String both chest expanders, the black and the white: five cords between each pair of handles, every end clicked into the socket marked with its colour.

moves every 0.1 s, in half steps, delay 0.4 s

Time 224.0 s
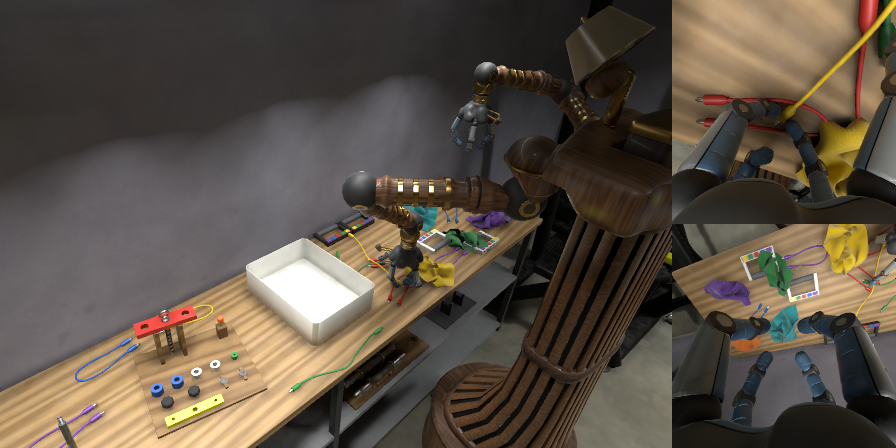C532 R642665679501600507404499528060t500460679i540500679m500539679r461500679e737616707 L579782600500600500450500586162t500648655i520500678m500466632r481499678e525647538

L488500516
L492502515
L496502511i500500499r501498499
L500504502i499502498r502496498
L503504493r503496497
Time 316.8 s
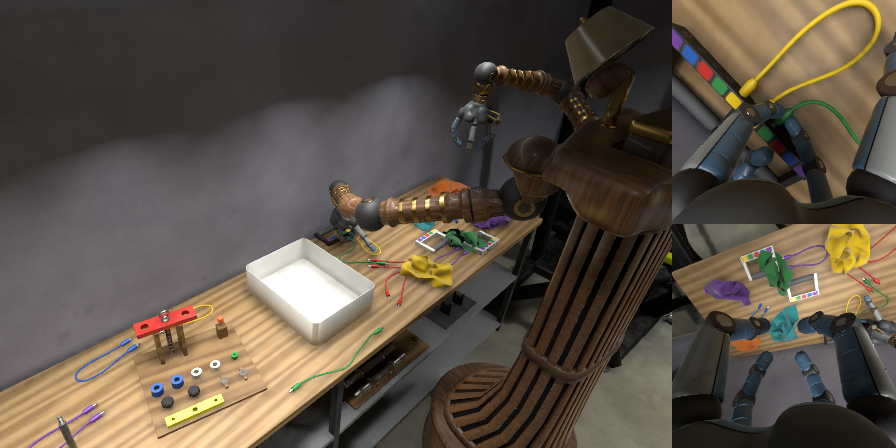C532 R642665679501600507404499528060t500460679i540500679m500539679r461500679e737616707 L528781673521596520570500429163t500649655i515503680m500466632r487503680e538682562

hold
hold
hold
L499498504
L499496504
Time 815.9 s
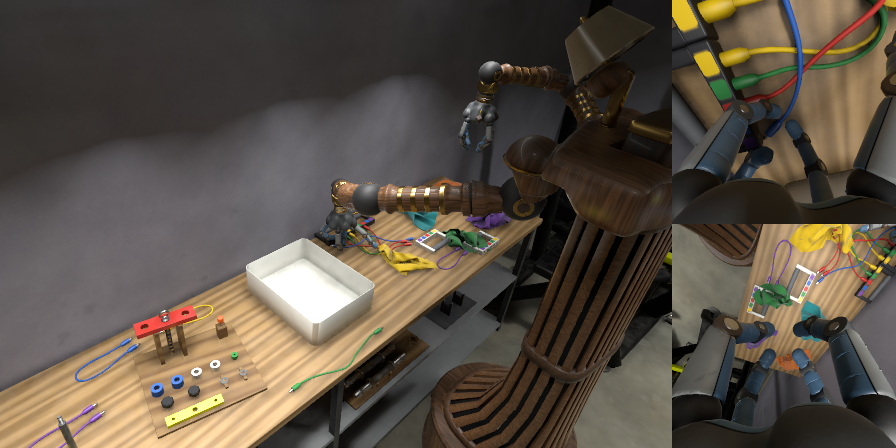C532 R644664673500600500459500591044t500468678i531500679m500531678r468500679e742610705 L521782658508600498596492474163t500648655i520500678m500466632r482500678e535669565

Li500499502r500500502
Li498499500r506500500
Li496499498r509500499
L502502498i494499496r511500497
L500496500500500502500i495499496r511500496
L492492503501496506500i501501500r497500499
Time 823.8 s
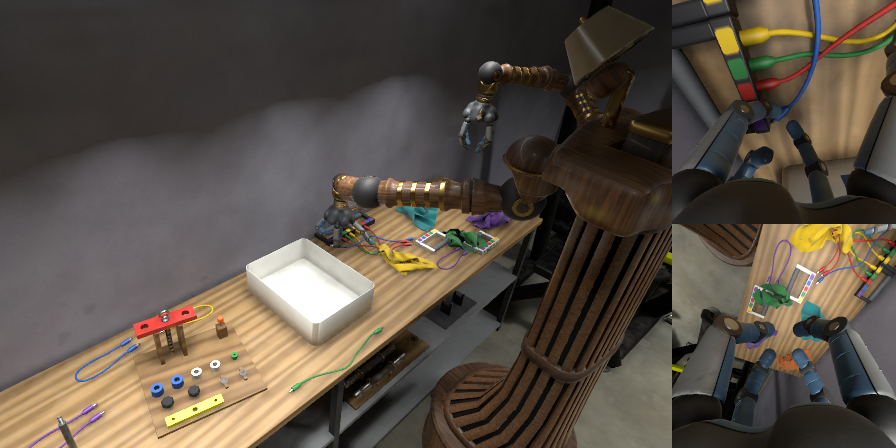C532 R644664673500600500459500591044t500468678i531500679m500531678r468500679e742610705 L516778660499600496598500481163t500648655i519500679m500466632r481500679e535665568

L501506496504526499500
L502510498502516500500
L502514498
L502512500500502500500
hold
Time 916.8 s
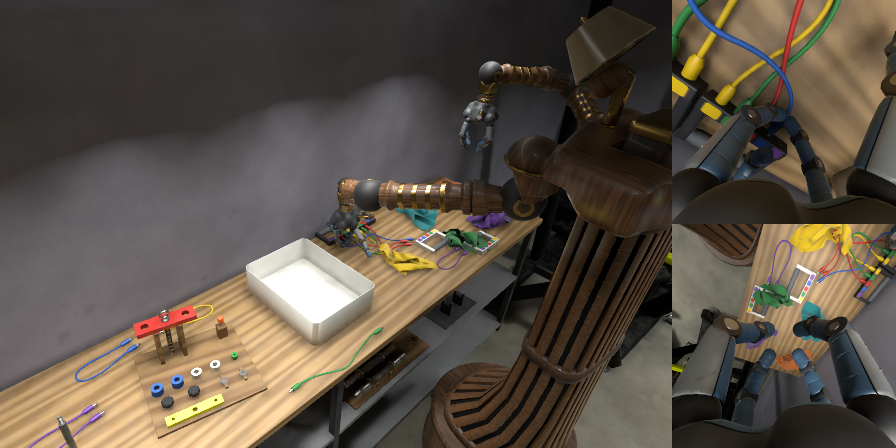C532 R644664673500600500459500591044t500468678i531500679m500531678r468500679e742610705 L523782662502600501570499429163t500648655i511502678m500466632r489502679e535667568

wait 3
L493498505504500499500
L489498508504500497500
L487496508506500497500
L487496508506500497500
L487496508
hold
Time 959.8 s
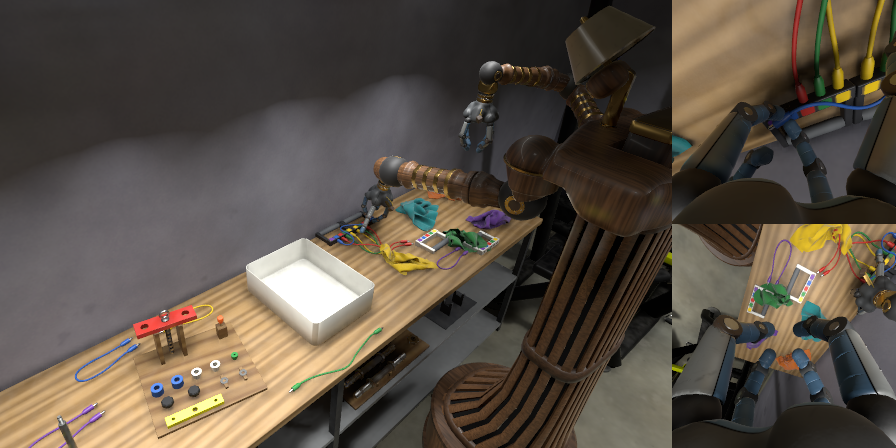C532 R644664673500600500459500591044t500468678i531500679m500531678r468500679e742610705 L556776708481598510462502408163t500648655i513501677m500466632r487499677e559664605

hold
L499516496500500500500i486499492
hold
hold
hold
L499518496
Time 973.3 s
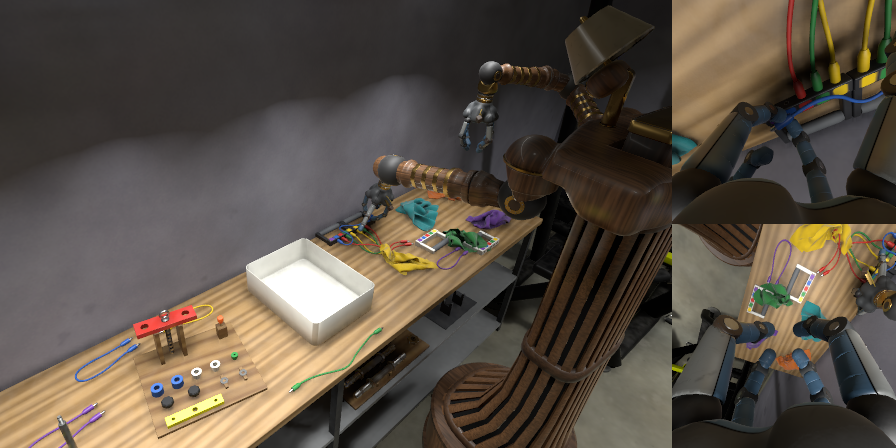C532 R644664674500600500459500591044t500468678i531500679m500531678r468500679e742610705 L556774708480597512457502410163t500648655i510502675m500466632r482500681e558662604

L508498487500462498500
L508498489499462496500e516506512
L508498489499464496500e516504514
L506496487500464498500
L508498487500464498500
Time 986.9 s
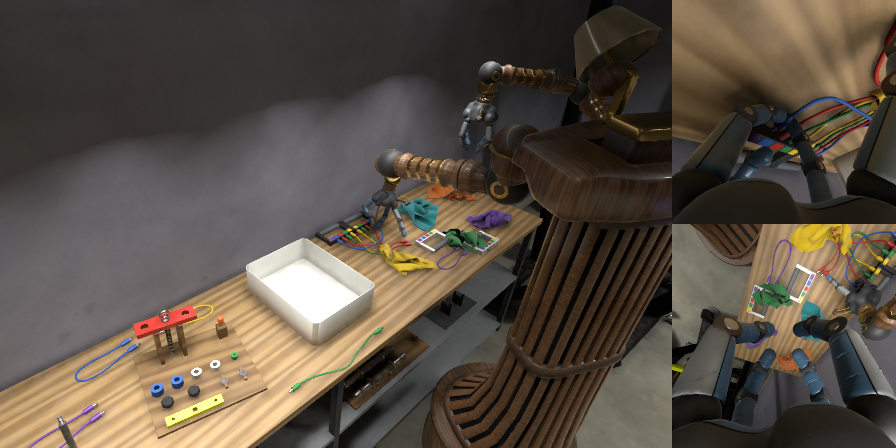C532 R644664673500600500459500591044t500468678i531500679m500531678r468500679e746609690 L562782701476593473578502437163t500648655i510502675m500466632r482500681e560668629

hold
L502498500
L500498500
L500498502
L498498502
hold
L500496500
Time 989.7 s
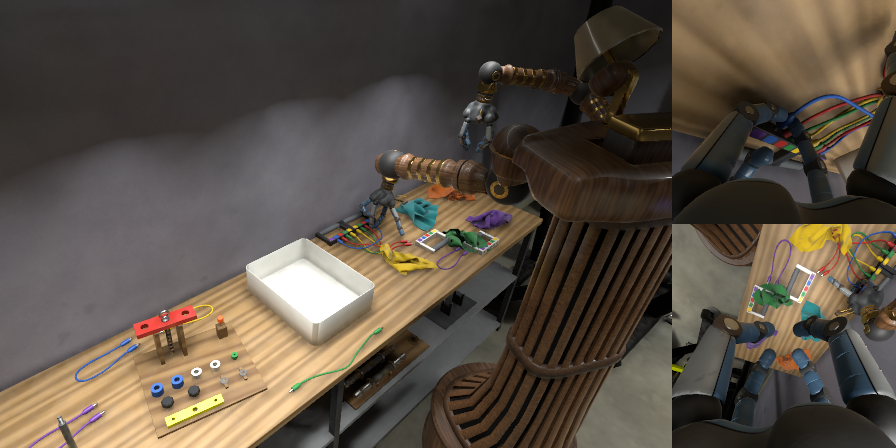C532 R644664673500600500459500591044t500468678i531500679m500531678r468500679e746609690 L559782703476593473578502438163t500648655i510504674m500466632r482503681e561668630

hold
L497498505
hold
L496496503
hold
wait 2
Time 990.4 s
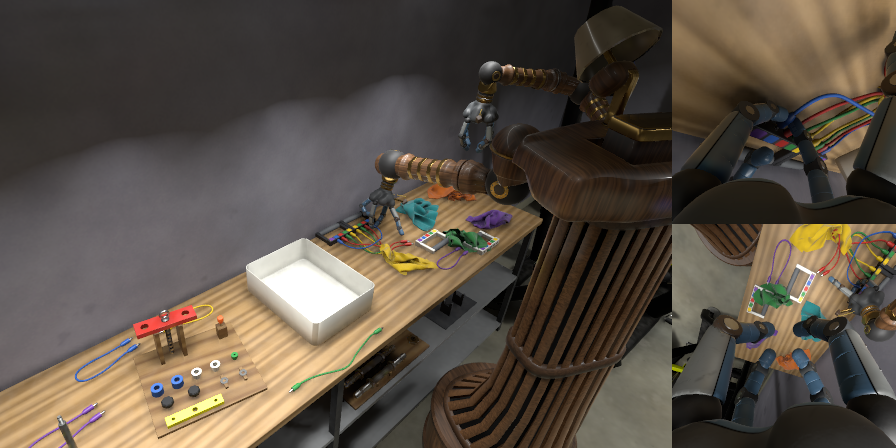C532 R644664673500600500459500591044t500468678i531500679m500531678r468500679e746609690 L559782704476593473578502437163t500648655i510505674m500466632r482505681e561669630

hold
hold
L496496503502502502500
L495496505
hold
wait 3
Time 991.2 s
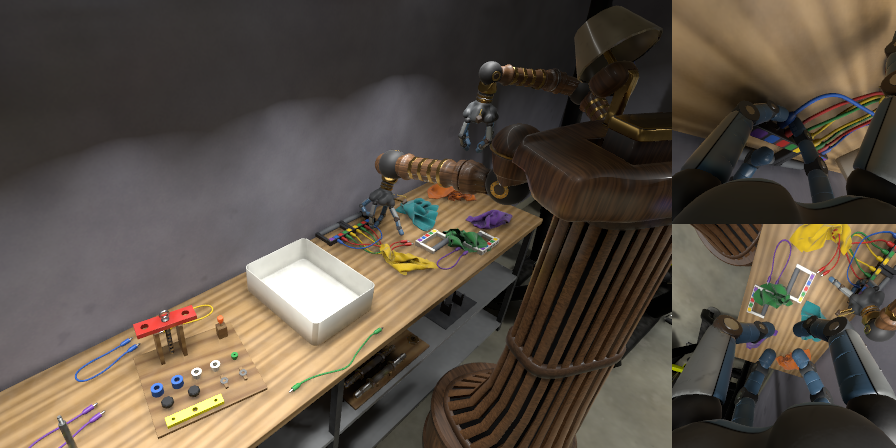C532 R644664673500600500459500591044t500468678i531500679m500531678r468500679e746609690 L559782704475593473577502437163t500648655i510506674m500466632r482505681e561669630

hold
hold
hold
L496496503500502500500
L494496503
L494498503500502502500
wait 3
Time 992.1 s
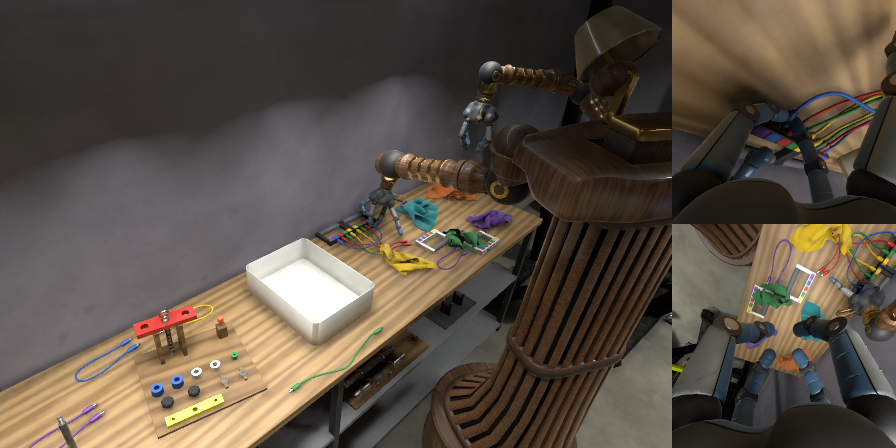C532 R644664673500600500459500591044t500468678i531500679m500531678r468500679e746609690 L558782704475593473577502436163t500648655i510505674m500466632r482506681e561669630

hold
hold
hold
L494496503
L493496505
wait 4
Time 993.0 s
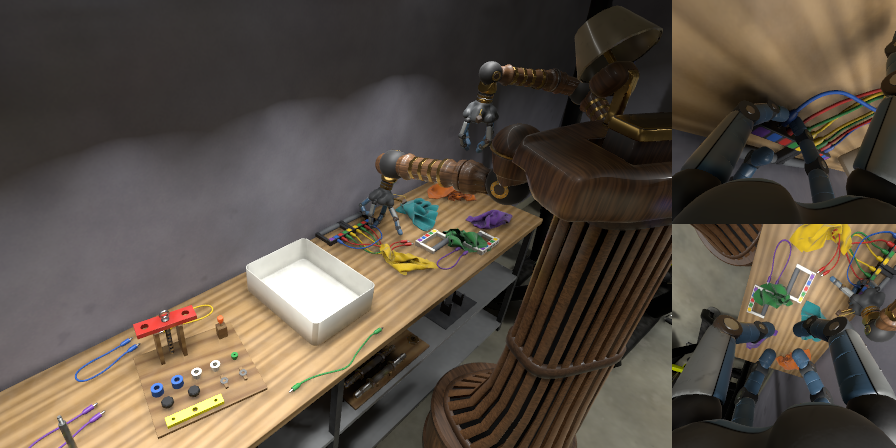C532 R644664673500600500459500591044t500468678i531500679m500531678r468500679e746609690 L558782705475593473577502436163t500648655i510506674m500466632r482507681e562669631

hold
hold
hold
L500498498
L501498496
L503496493
L503496493e505496505
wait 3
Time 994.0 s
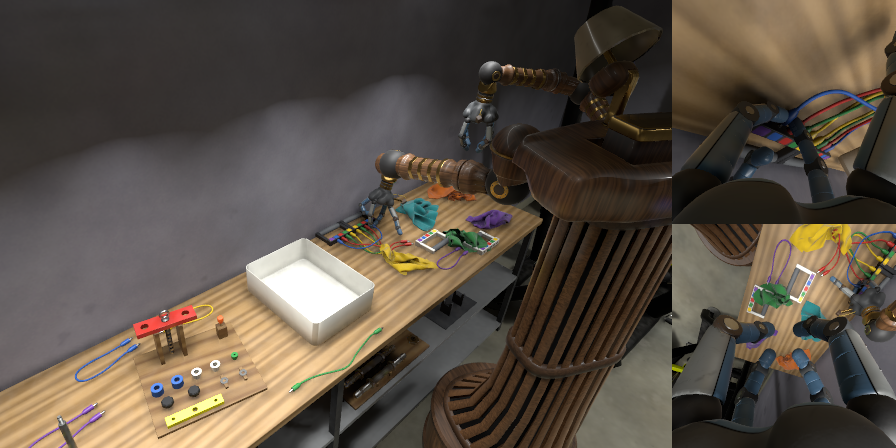C532 R644664673500600500459500591044t500468678i531500679m500531678r468500679e746609690 L558782705475593473576502436163t500648655i509504673m500466632r482505681e562669631

Li508500501r494495500
Lr492493500
Li508500500r492490500
Li508500500r494491499
Li504500501r499496498
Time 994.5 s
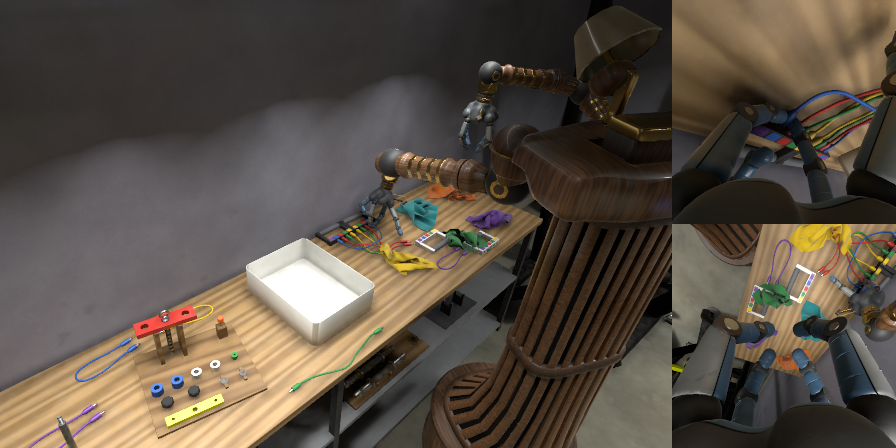C532 R644664673500600500459500591044t500468678i531500679m500531678r468500679e746609690 L558782704474593473576503436163t500648655i510502674m500466632r482503681e561667631

Li502500501r504503498
Lr509510498
Li499500500r506508500
Lr507507500
Lr506504500
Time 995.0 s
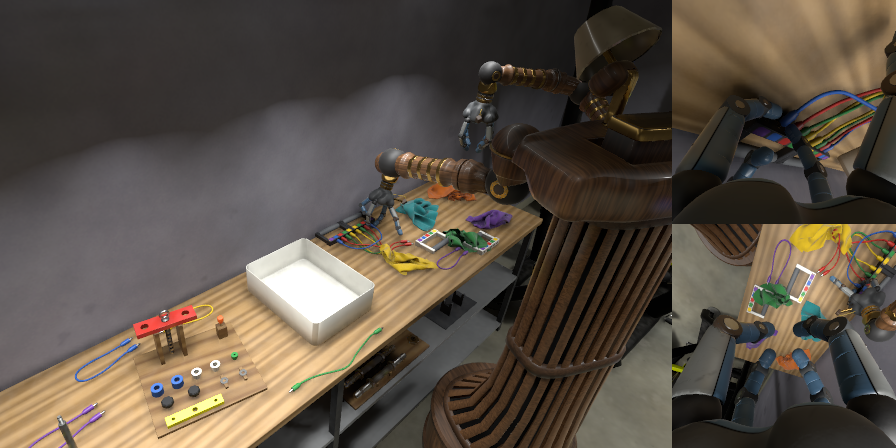C532 R644664674500600500459500591044t500468678i531500679m500531678r468500679e746609690 L558782704474593473576503436163t500648655i520502674m500466632r478493678e561667631

Lr505503500
Lr502499500
Lr499496499
L504500497r494492500
L509500493r492490500
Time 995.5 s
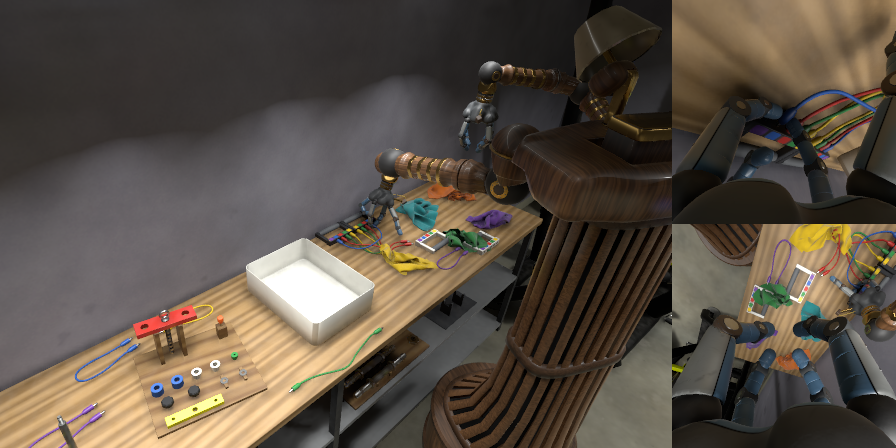C532 R644664673500600500459500591044t500468678i531500679m500531678r468500679e746609690 L558782704474593473576503436163t500648655i519502674m500466632r485503679e561667630

L514498486r492490500
L517496479502500498500r493495501
L517496479503502495500i501500501r496504501
L510496482510506488500r501512502
L504498487517508481500i500500501r508513500
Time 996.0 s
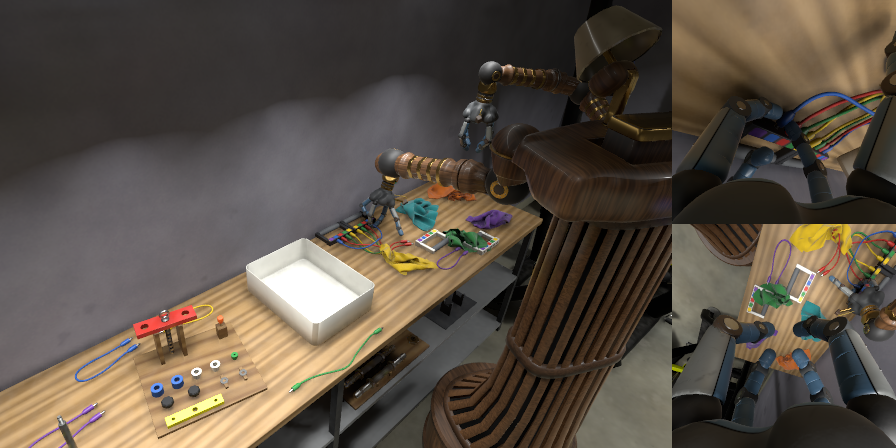C532 R644664674500600500459500591044t500468678i531500679m500531678r468500679e746609690 L559782703474593473576503436163t500648655i519502674m500466632r481495678e561667630

L499496490521510477500i499499502r506506500
L499496492521510477500i497498501r504499499e455504442
L499496492517508479500i497498501r500496499
L501496494514508484500i498499502
hold
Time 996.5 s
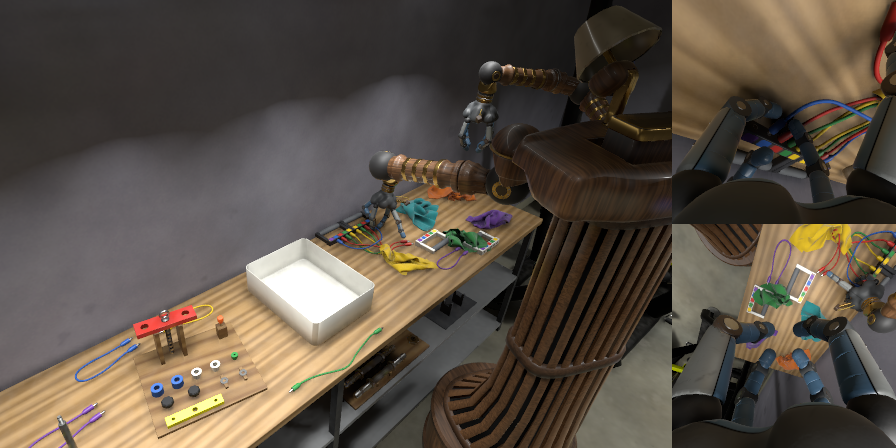C532 R644664673500600500459500591044t500468678i531500679m500531678r468500679e746609690 L562782699483597484573501432163t500648655i519502675m500466632r481504680e552666621

Li500500502r500499500
hold
L502496498
hold
hold
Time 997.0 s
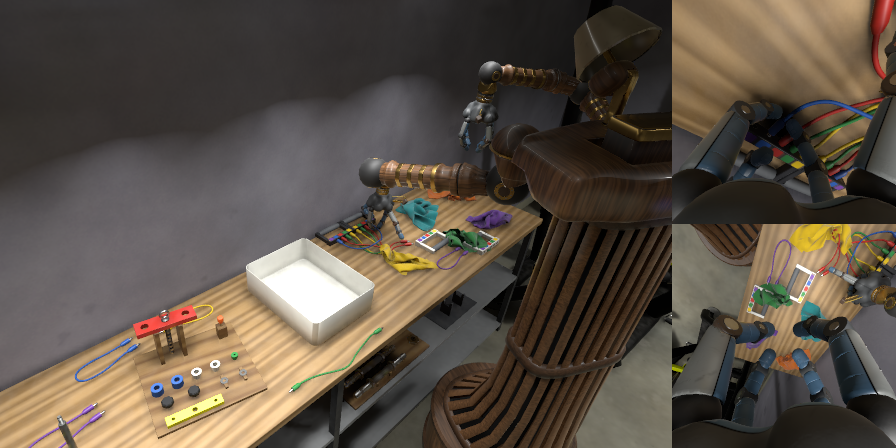C532 R644664673500600500459500591044t500468678i531500679m500531678r468500679e746609690 L562781699496600496569500427163t500648655i517500678m500466632r483501679e542667608

hold
hold
L503498493
L502498490
L501498492
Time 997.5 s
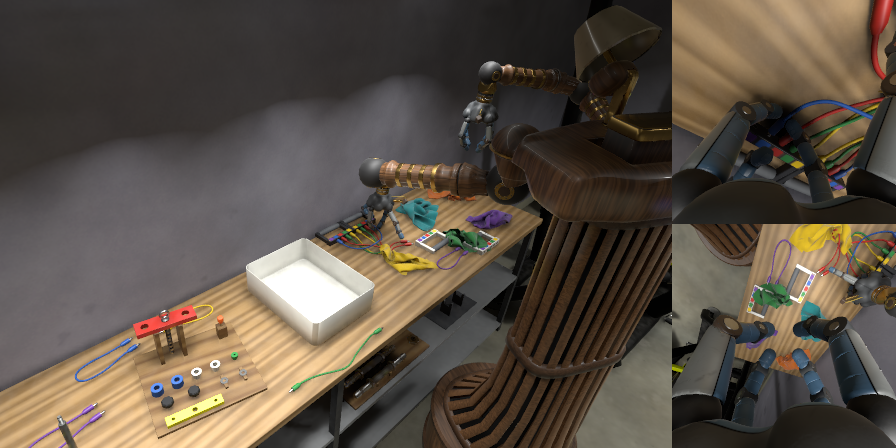C532 R644664673500600500459500591044t500468678i531500679m500531678r468500679e746609690 L562781699496600496569500427163t500648655i517500679m500466632r483500679e542667608

hold
hold
Li491500498r508500499
hold
Li490500497r509500498
L502498498i493500497r507500497
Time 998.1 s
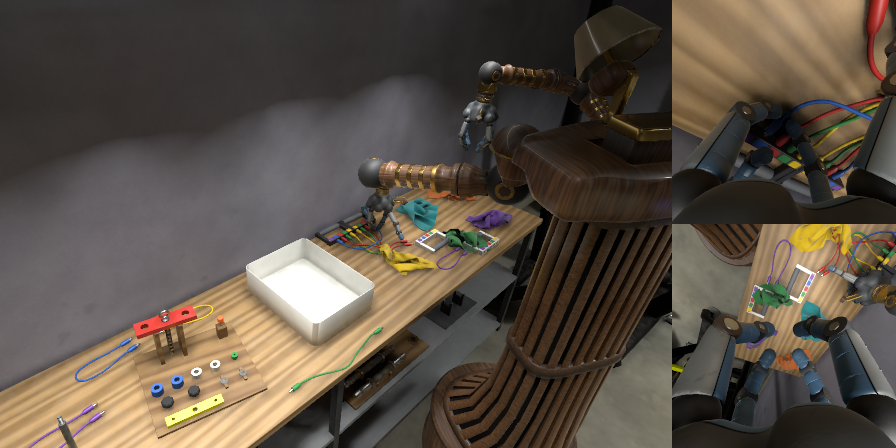C532 R644664673500600500459500591044t500468678i531500679m500531678r468500679e746609690 L562781697496600496569500428163t500648655i517500679m500466632r483500678e541667607

hold
Li493500496r508500496
Li487499493r513500493
Li485499492r515500491
Li484499491r516500490
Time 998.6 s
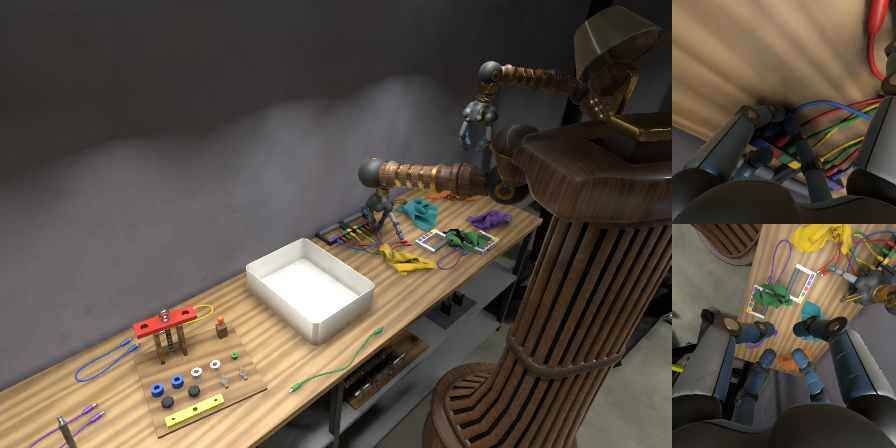C532 R644664673500600500459500591044t500468678i531500679m500531678r468500679e746609690 L562781697496600496569500427163t500648655i512500679m500466632r489500679e541667607

Li483499490
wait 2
L498498502i483498490
L495500505
L495500507
L495498507
L495498505i490497494r510498494
L496498503500500502500i486495491r515495491
Li483492490r517493490
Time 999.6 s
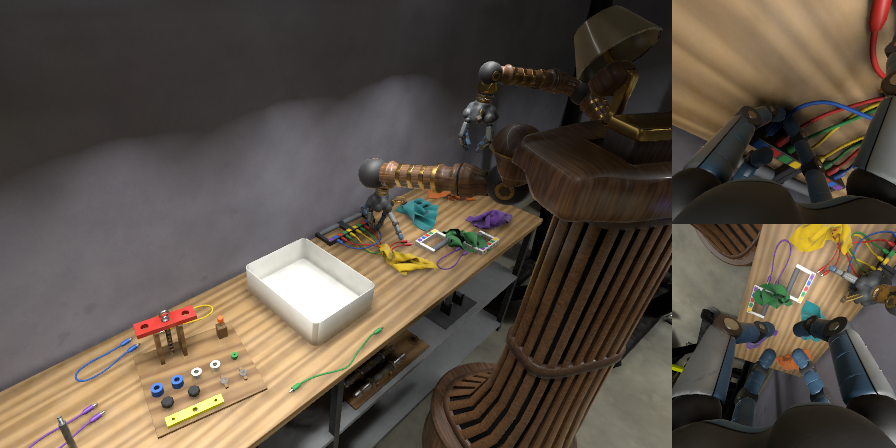C532 R644664673500600500459500591044t500468678i531500679m500531678r468500679e746609690 L561782698496600496569500427163t500648655i511501679m500466632r489501679e542668608

Li483490489r517491490
Li483489489r517490489
Li483493490r517494490
Li483497490r517497490
hold
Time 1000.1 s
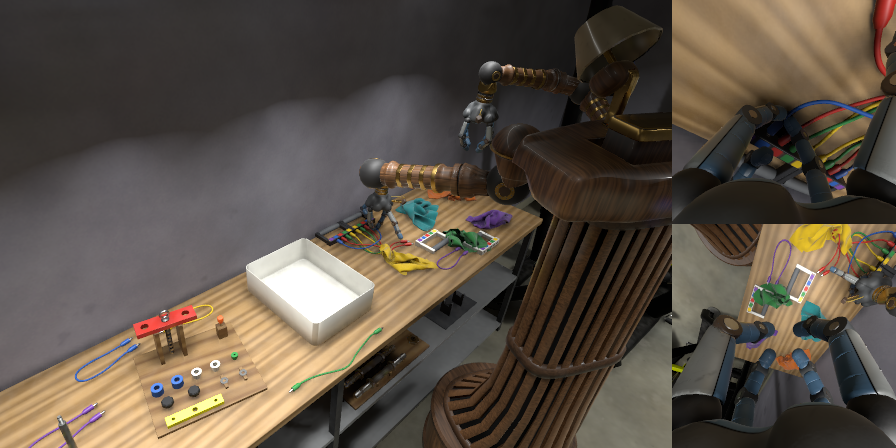C532 R644664673500600500459500591044t500468678i531500679m500531678r468500679e746609690 L561782699496600496569500427163t500648655i511502679m500466632r489501679e542668608

hold
hold
Li483495489
hold
Lr516495490
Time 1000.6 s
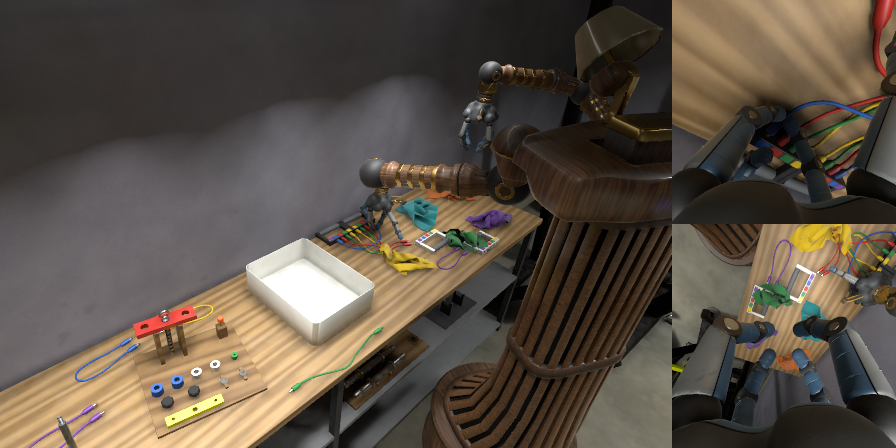C532 R644664673500600500459500591044t500468678i531500679m500531678r468500679e746609690 L561782699496600496569500427163t500648655i511501679m500466632r489501679e542668608

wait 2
L490498503i484495490
L485498506
L485498510
L486498514
L484498515i484491490r515491491
L484498513i484491490r516491490
hold
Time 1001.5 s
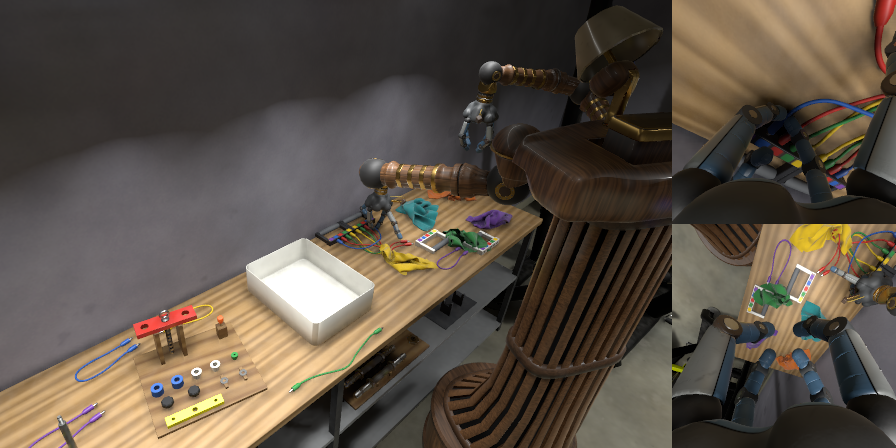C532 R644664673500600500459500591044t500468678i531500679m500531678r468500679e746609690 L560782699496600496569499427163t500648655i511503679m500466632r489503679e542668609

L487498510i484489490
hold
hold
L485498508
L481498511
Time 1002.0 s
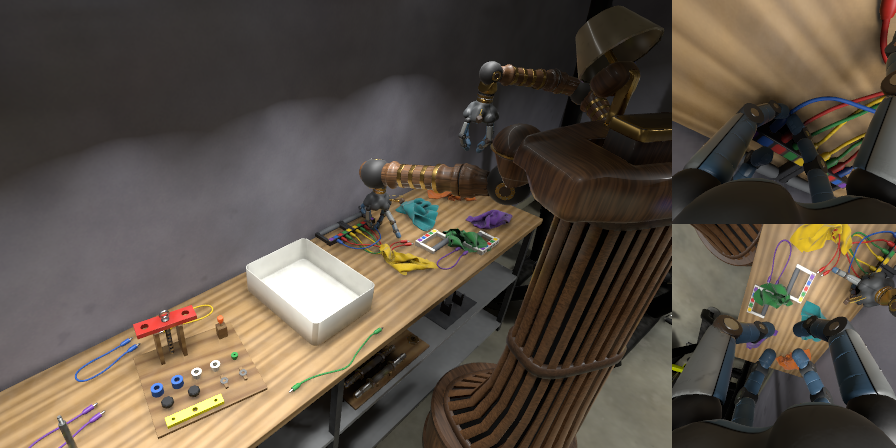C532 R644664673500600500459500591044t500468678i531500679m500531678r468500679e746609690 L559782700497600495569499427163t500648655i511508678m500466632r489508678e543669610

L482498513
L484498515
L484498513
L482498513
hold
hold
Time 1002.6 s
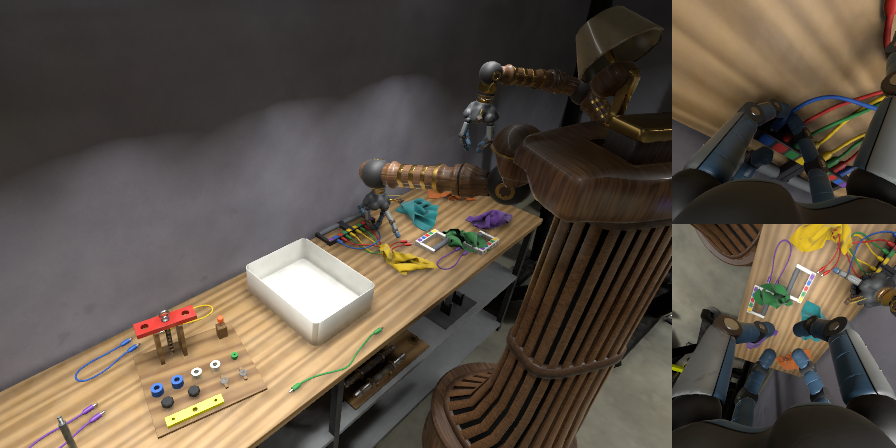C532 R644664673500600500459500591044t500468678i531500679m500531678r468500679e746609690 L558782701497600495569499427163t500648655i511511678m500466632r489509678e544669610

hold
L481498511
hold
L482498513
L482498515e508496515
L482500513
L479500511
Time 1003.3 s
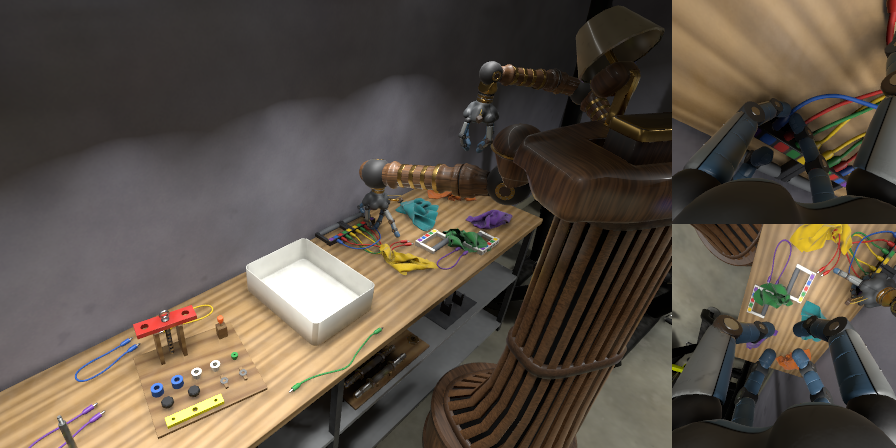C532 R644664673500600500459500591044t500468678i531500679m500531678r468500679e746609690 L557782701497600495569498427163t500648655i511512678m500466632r489512678e544669611

hold
L481500511
hold
hold
L492498503
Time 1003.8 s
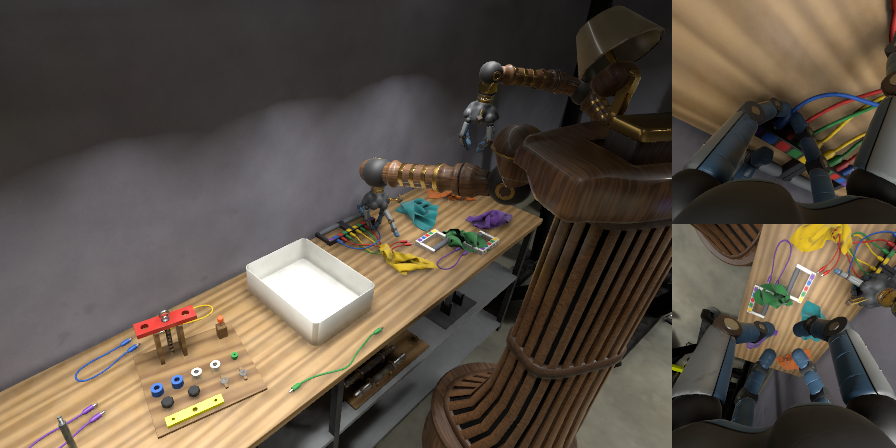C532 R645664673500600500459500591044t500468678i531500679m500531678r468500679e746609690 L557782702497600495569498427163t500648655i512513678m500466632r488513678e545669612

L501498496503498504500
L509498491
L513496490
L509496493
hold
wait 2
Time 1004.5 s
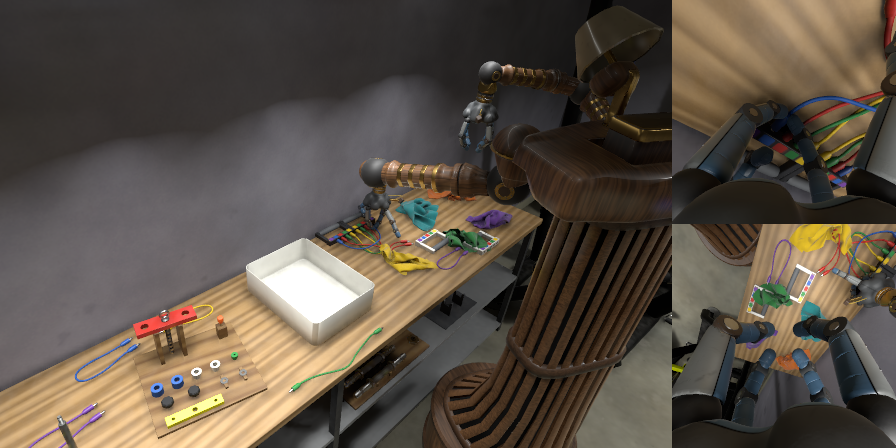C532 R644664674500600500459500591044t500468678i531500679m500531678r468500679e746609690 L559782700496600495569499428163t500648655i512503679m500466632r488504679e543668610

Li506500500r496500500
Li508500501r493500500
Lr492500501
Li507500501r493500501
Li501500500r495499502
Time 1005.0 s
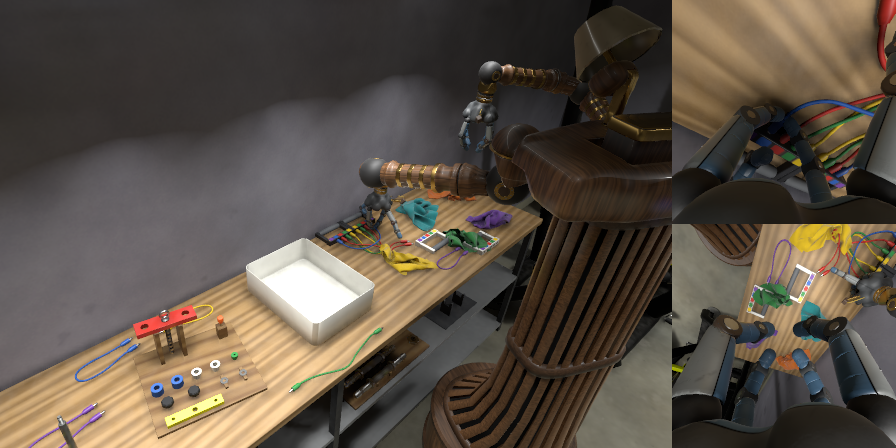C532 R644664673500600500459500591044t500468678i531500679m500531678r468500679e746609690 L560781699496600495569500428163t500648655i512499679m500466632r488500679e543668609

Li498500499r498498503
Lr505497500
Lr508496499
Lr508496499
Li499500500r508496498
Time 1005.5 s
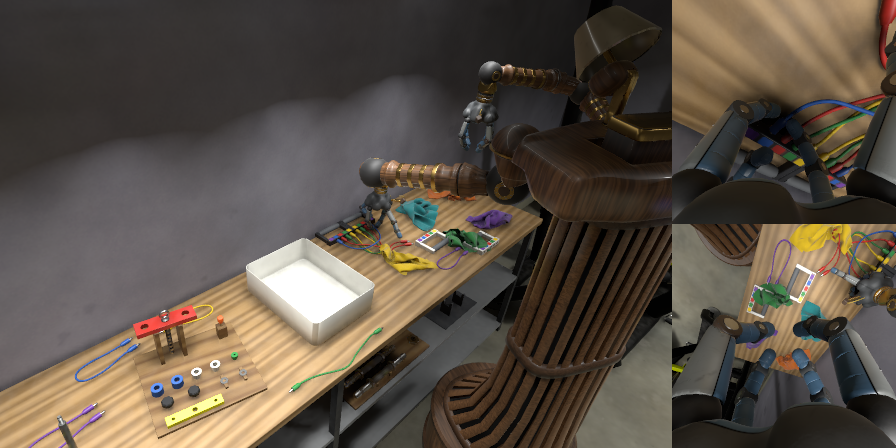C532 R644664674500600500459500591044t500468678i531500679m500531678r468500679e746609690 L560781700495600496569500428163t500648655i520499679m500466632r483501678e543668609

Lr505497498
Lr501498498
Li498500500r494499500
L504498499r492500501
L506498497i497500500r492501501
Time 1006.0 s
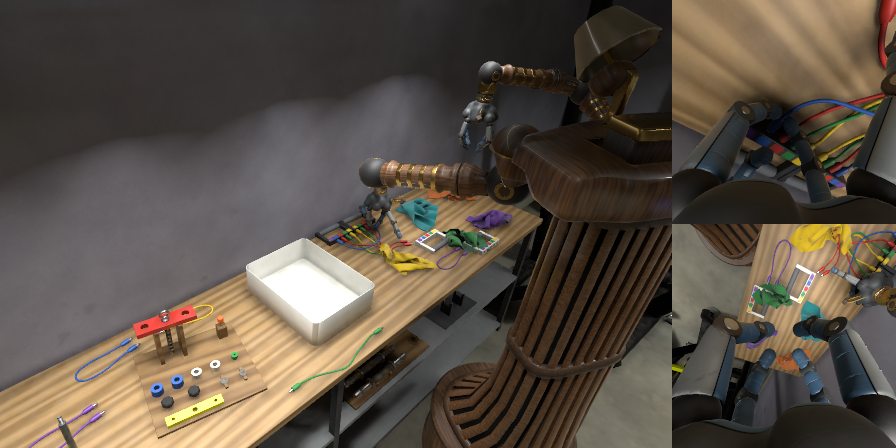C532 R644664673500600500459500591044t500468678i531500679m500531678r468500679e746609690 L559781699495600496569500428163t500648655i517499679m500466632r489499679e543668609

L507498493i499500500r491502502
L507498491i501500500r493503502
L507496491r497503503
L507498493r503501501
Lr505499500
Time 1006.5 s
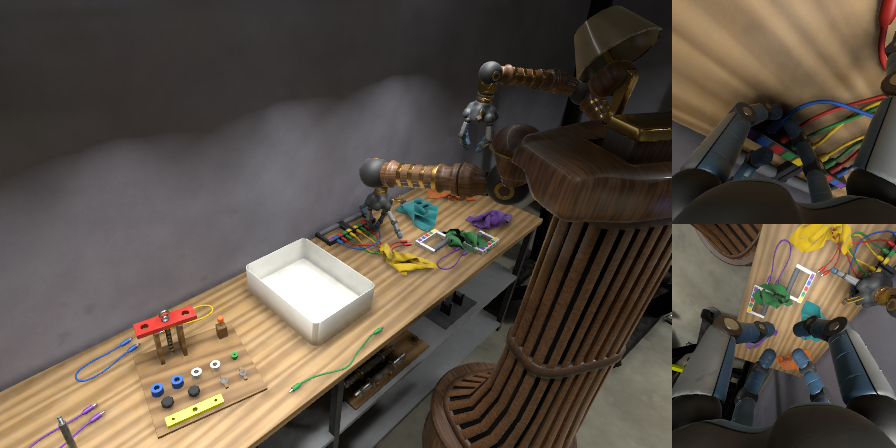C532 R644664674500600500459500591044t500468678i531500679m500531678r468500679e746609690 L560781700495600496569500428163t500648655i516499679m500466632r485500678e543668609

L502498498r505498498
hold
hold
hold
hold
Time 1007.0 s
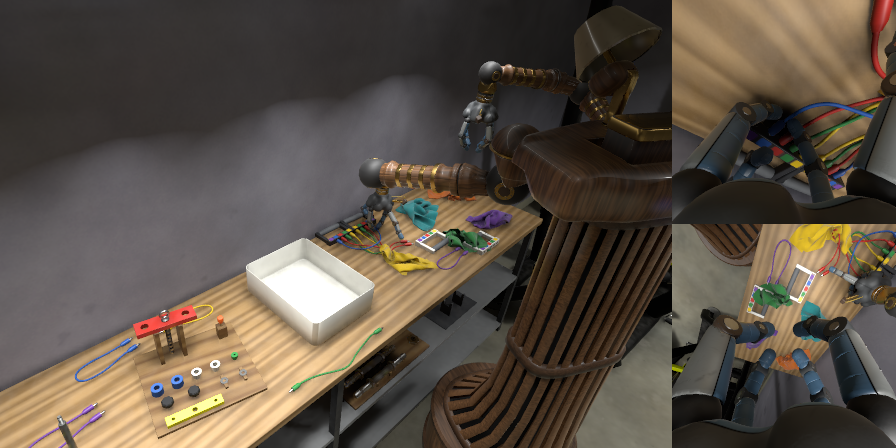C532 R644664673500600500459500591044t500468678i531500679m500531678r468500679e746609690 L561781698495600496569500428163t500648655i517499679m500466632r483501680e542668608

L501498494502504500500
L500498488502508498500
hold
Li501501500
hold
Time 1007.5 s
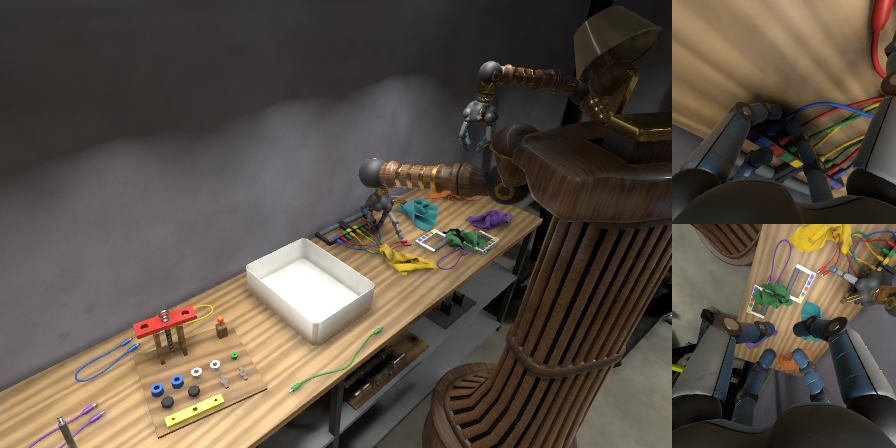C532 R644664673500600500459500591044t500468678i531500679m500531678r468500679e746609690 L561781698496600496569500428163t500648655i517499679m500466632r485500679e542668608

hold
Li491500498r509500497
Li491500498
Li491500498
Li492500497r505500498
hold
